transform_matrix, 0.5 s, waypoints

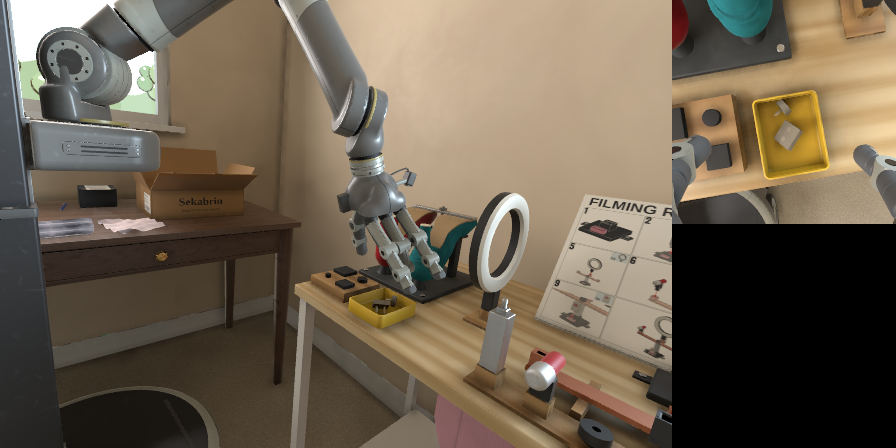R 439 -460 115, 31 -6 -95, -30 -95 -3, 129, tips 0 -78 176, 30 124 157, 0 74 178, -30 124 157. Base. Camera -63 -826 312, 69 69 -22, 72 -69 8
matrix: 0.902 -0.298 0.311 0.439 -0.293 -0.954 -0.063 -0.460 0.316 -0.034 -0.948 0.115; gripper: 0.129; thumb: 0.000 -0.078 0.176; index: 0.030 0.124 0.157; middle: 0.000 0.074 0.178; ring: -0.030 0.124 0.157
base: 0.000 0.000 0.000

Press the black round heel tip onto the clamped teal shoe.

matrix: 0.789 -0.561 0.250 0.447 -0.557 -0.825 -0.093 -0.444 0.259 -0.066 -0.964 0.112; gripper: 0.096; thumb: 0.000 -0.065 0.175; index: 0.030 0.124 0.158; middle: 0.000 0.051 0.178; ring: -0.030 0.124 0.158
